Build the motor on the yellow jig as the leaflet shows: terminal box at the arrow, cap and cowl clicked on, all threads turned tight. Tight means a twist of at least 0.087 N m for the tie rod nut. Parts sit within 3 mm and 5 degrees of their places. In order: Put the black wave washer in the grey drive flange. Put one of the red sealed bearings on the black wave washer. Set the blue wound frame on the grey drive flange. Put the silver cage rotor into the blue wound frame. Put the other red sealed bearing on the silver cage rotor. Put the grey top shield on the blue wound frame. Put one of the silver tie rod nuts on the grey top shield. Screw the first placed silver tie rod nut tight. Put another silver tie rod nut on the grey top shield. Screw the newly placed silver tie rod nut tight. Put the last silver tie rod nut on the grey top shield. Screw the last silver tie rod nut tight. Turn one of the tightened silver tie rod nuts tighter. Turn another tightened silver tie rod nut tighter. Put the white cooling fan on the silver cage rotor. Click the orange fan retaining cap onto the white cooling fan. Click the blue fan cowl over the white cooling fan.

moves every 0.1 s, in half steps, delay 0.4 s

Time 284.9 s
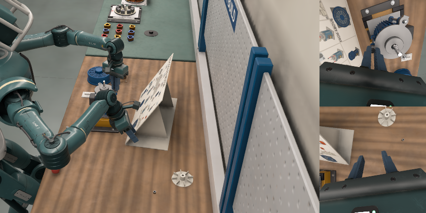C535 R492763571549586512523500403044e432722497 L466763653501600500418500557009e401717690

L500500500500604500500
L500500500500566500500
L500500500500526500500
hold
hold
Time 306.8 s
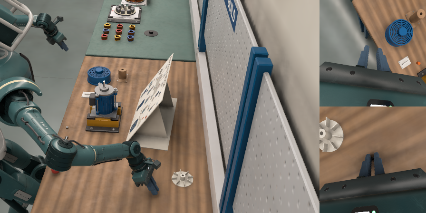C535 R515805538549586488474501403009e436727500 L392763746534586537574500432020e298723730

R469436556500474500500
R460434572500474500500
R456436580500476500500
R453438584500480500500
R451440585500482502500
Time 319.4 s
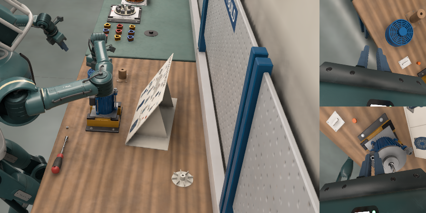C535 R446762665501600501586500449009e458716591 L392763746534586537574500432020e298724730

R500500498500608500500
R500500498498608500500
R500500498498608500500
R500500500500608500500
R500500500500608500500
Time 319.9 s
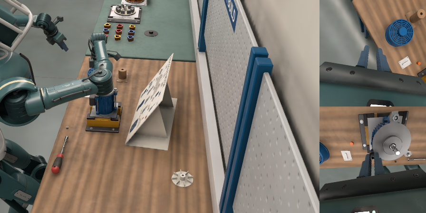C535 R446762665501600501506501400009e458714590 L392763746534586537574500432020e298724730

R500500498500602500500
R500500498500566500500
hold
hold
hold
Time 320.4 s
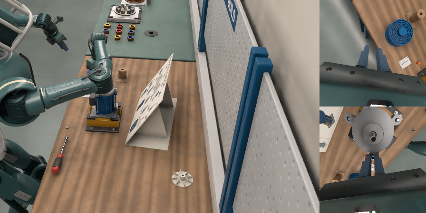C535 R446762665501600501416501446009e458712590 L392763746534586537574500432020e298724730

R500500500500500500510
R500500500500500500509
hold
R500500500
R500500500500474500500
R500500500500432500500
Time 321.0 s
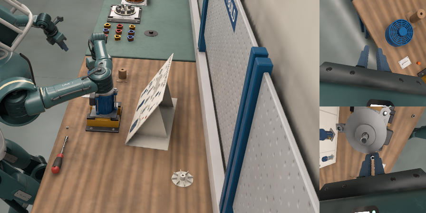C535 R446762665501600501410501456017e458712590 L392763746534586537574500432020e298724730

R500500500498402500500
R500500500498390500500
R500500500500388500500
R500500500500390500500
R500500500500390500500
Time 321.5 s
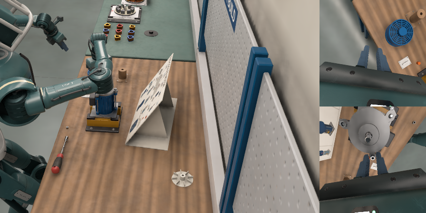C535 R446762665501600501422501437018e458712590 L392763746534586537574500432020e298724730

R500500500500388500500
R500500500500388500500
R500500500500390500500
R500500500500390502500
R500500500500388502500
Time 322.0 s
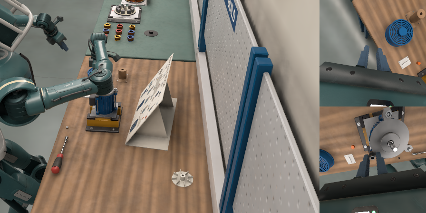C535 R446762665501600501510500401018e458714591 L392763746534586537574500432020e298724730

R500500500500388500500
R500502500500388500500
R500502500500388500500
R500500500500390500500
R500498500502390500500
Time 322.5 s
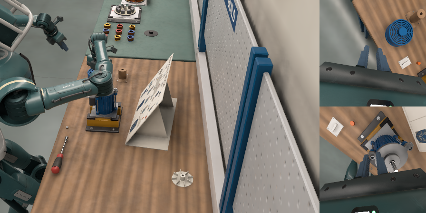C535 R446762665501600500594500465018e458716591 L392763746534586537574500432020e298724730

R500500500500388500500
R502500500500388500500
R500500500500390500500
R500500500500390500500
R500500500500388500500
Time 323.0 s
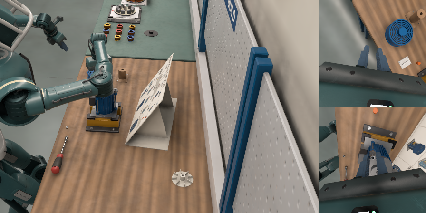C535 R446762665501600501585499552018e458717591 L392763746534586537574500432020e298724730

R500500500500388500500
R500500500500390500500
R500500500500390500500
R500500500500388500500
R500500500500412500500
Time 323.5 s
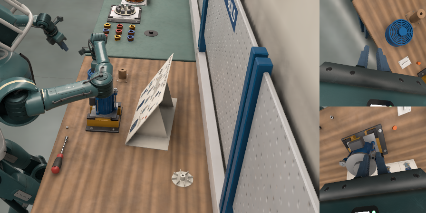C535 R446762665501600501501499600018e458718591 L392763746534586537574500432020e298724730

R500500500500456500500
R500500500498488500500
hold
R500500500500500500482
R500500500
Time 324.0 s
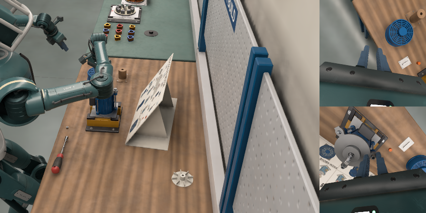C535 R446762665501600502418500557018e458718591 L392763746534586537574500432020e298724730

hold
hold
R500500500500524500500
R502500500500568500500
R502500500500600500500
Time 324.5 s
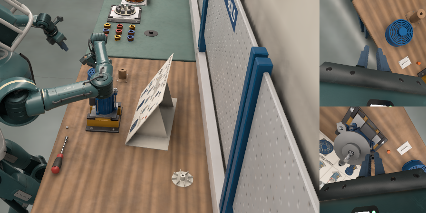C535 R446762665501600501416500555009e458718591 L392763746534586537574500432020e298724730

R502500500500610500500
R502500500500610500500
R502500498500610500500
R502500498500612500500
R502500498500612500500
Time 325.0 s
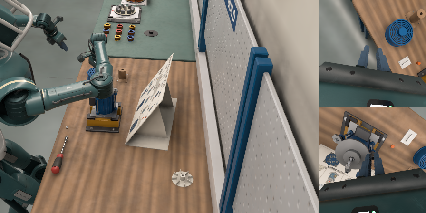C535 R446762665501600501454499589009e458718591 L392763746534586537574500432020e298724730

R502500498500612500500
R502500498498612500500
R502500498498612500500
R502500498498610500500
R500500498500610500500
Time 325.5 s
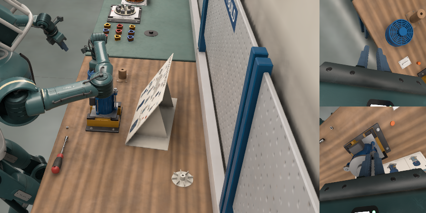C535 R446762665501600501541499591009e458718591 L392763746534586537574500432020e298724730

R500500498500612500500
R500500498498612500500
R500500498498612500500
R500500498498610500500
R500500498500610500500
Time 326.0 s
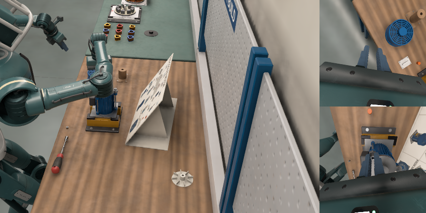C535 R446762665501600501599499514009e458717591 L392763746534586537574500432020e298724730

R500500498500612500500
R500500498498612500500
R500500498498610500500
R500500498498610500500e498486500
R500500498500612500500
